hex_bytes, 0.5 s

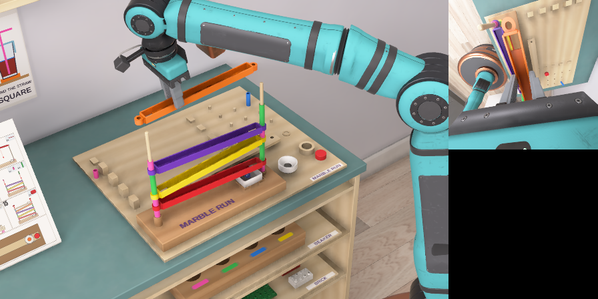R -143 889 1316, 12 99 13, -57 -4 82, 25. Camera 1209, -3 62 79, 100 4 0

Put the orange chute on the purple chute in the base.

82079C7CF8187F67E7DCB
